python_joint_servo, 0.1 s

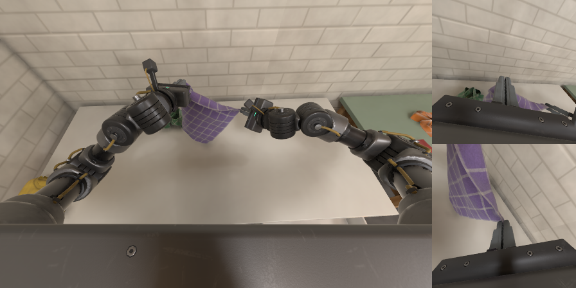R joints 52 39 -65 120 -34 -55 38, 583 -112 1056, 76 39 -52, 65 -34 68, 2. L joints 40 24 -43 134 -15 -87 61, 571 114 1193, 94 -18 -30, -18 -98 4, 1. Torso joints 845. Base. Head 0 57. Camera 120 0 1527, 54 0 -84, 0 -100 0
right.servo_j([0.907, 0.678, -1.134, 2.101, -0.599, -0.965, 0.657])
right.gripper.move(0.002)
left.servo_j([0.696, 0.414, -0.747, 2.334, -0.263, -1.520, 1.069])
left.gripper.move(0.001)
torso.move(0.845)
base.move(0.000, 0.000, 0.000)
head.move(0.002, 0.999)

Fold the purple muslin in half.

right.servo_j([0.963, 0.662, -1.148, 2.138, -0.710, -1.065, 0.697])
right.gripper.move(0.000)
left.servo_j([0.714, 0.452, -0.775, 2.335, -0.342, -1.532, 1.189])
left.gripper.move(0.000)
